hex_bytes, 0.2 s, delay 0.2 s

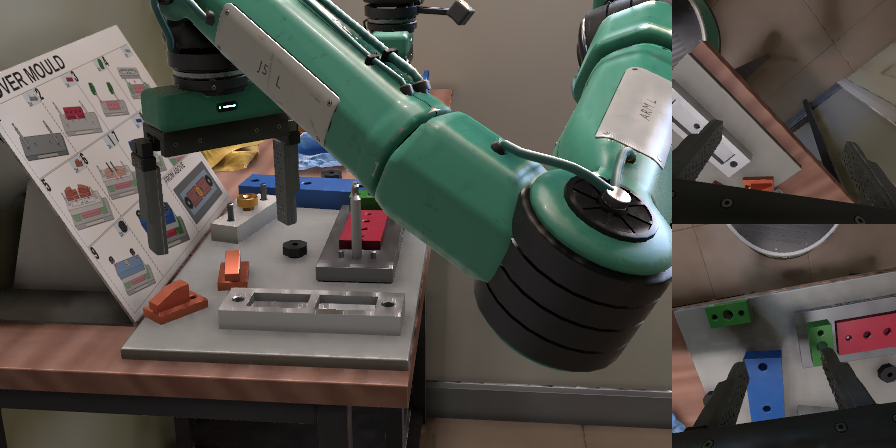R 66 303 1226, 0 100 -1, -14 -1 -99, 67. L -105 273 761, 0 100 0, -86 0 -52, 110. Base. Camera 1298, -1 34 94, 100 3 0

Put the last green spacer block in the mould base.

89A6D195880080080054D7FE7FC7FE800800800000800800800
